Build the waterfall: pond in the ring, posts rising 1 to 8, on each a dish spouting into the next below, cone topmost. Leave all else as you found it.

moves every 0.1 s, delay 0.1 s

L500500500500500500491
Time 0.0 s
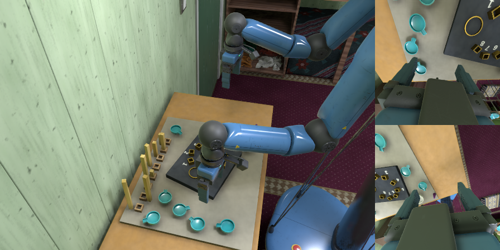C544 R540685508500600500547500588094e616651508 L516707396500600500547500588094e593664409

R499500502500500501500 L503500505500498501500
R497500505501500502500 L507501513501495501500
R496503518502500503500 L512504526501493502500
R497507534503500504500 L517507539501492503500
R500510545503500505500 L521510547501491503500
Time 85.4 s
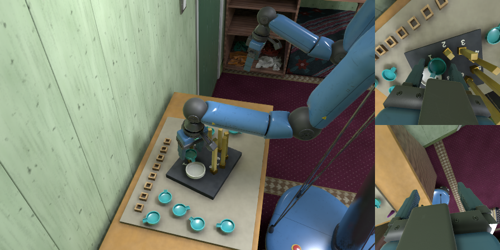C544 R568699557485598508546500589094e646664519 L499713439491599515585500553060e583660418

L497472525500496500500
L501477537500495500500
L508487544500495499500
L515497545500495499500
L524502541500495500500
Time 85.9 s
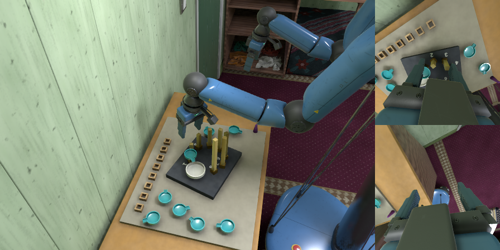C544 R567699557485598508546500589094e646664519 L500702457490599513580500560060e580658424

L533505534501495501500
L539506526501495500500
L544507520501495500500
L546509516500495500500
L546511513500495500500
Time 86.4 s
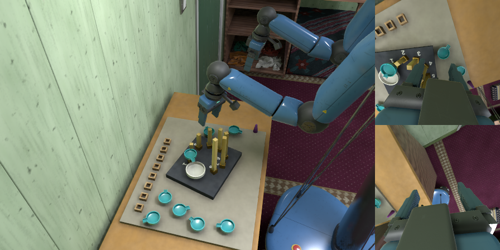C544 R568699557485598508546500589094e646664519 L519705473488598513574500567060e592662427

L545515511500496499500
L542520511501496499500
L534526510501495500500
L524529508500495500500
L514526505500496500500
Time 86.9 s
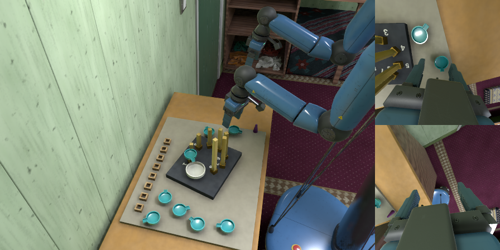C544 R568699557485598508546500589094e646664519 L541716480487598512567500574060e607666421

L506520503500497500500
L501511501
L499503501501499500500
L500499500
hold
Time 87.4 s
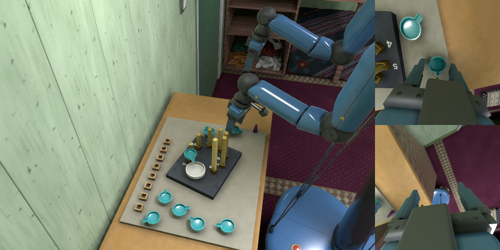C544 R567699557485598508546500589094e646664519 L543723481486598511564500577060e609666420

L500500500
L500504500
L500508501500499500500
L500512501
L500513501
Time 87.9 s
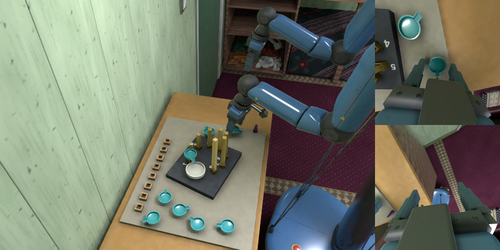C544 R568699557485598508546500589094e646664519 L543726482486598511563500577060e609666420

L500510500
L500505500
L500502500
hold
hold
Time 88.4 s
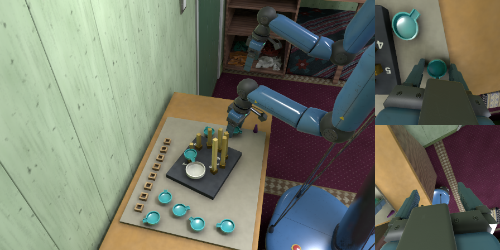C544 R568699557485598508546500589094e646664519 L543730482486598511563500577060e609666421

L500499500499500500460
L500499500499500500460
L500500500500500500460
hold
L500500499500500500460
